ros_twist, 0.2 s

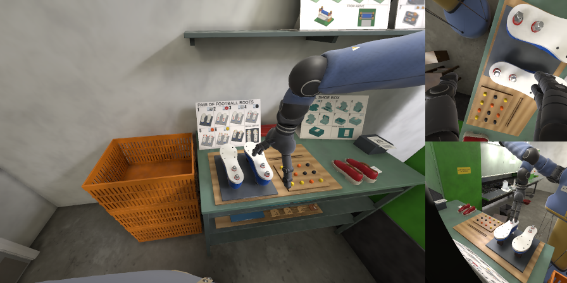R 585 -52 188, 0 0 -100, 71 71 0, 152, tips 0 -92 177, 15 90 178, -15 89 178. Base. Camera 136 27 639, 72 29 -64, 37 -93 0

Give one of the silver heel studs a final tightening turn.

twist: {linear: {x: -0.003, y: 0.002, z: 0.009}, angular: {x: 0.01, y: 0.00, z: 0.04}}
gripper: {position: 0.145}
thumb: {thumb_x: 0.000, thumb_y: 0.057, thumb_z: 0.000}
index: {index_x: 0.000, index_y: -0.064, index_z: 0.002}
middle: {middle_x: 0.000, middle_y: -0.059, middle_z: 0.002}
cmd_vel: {linear: {x: 0.000, y: 0.000}, angular: {z: 0.00}}
